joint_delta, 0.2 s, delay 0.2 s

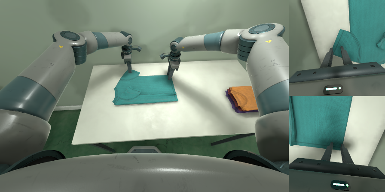R joints 90 25 -118 73 -82 63 -46, 706 -194 14, 0 0 -100, 100 6 0, 33. L joints 85 9 -114 48 103 -69 -50, 773 116 15, 0 0 -100, -100 -6 0, 32. Torso joints 725. Base. Head 0 57. Camera 125 -1 636, 54 0 -84, 0 -100 0

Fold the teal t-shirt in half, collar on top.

R500506497514494495509490 L501506497520495505514490
